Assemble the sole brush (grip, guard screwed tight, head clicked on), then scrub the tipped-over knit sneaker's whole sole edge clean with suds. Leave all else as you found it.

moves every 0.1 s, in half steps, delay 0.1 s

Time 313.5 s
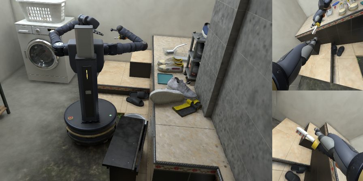C532 R472684804508598518524480595000t565596578i521541588m505538583r489538576l472542568e526668728 L394678794518598493410514459028t555396575i526359600m504346602r482355598l460377585e306657739

Li501498497
Li501497496
hold
hold
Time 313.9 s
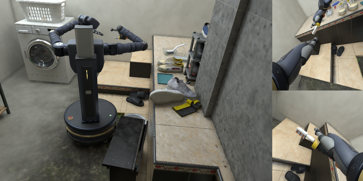C532 R472683804508598519524480595000t565596578i521541588m505538583r489538576l472542568e526668728 L394677794518598493410514459028t555396575i526360602m504346602r482355598l460377585e306657739

R515498493502502496500
R536498484502506493500 Li500497496
R567498473506512488500
R593496463509518483500
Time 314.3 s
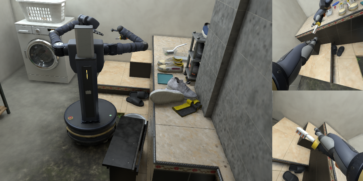C532 R476683803511597519526478594000t565596578i521541588m505538583r489538576l472542568e527667725 L394677794518598493410514459028t555396575i527360601m504346602r482355598l460377585e306657739

R606496457510520480500
R611498456508520478500
R612498455508520478500
R612498455508520478500
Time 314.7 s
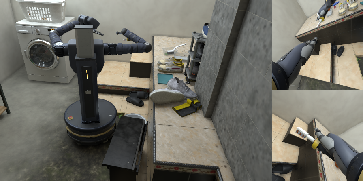C532 R499683794528593523535467588000t565596578i521541588m505538583r489538576l472542568e534664706 L394677794518598493410514459028t555396575i526360601m504346602r482355598l460377585e306657739

R612496455508520478500
R611496456510520477500e502478412
R612498458511520479500
R613500460511520479500
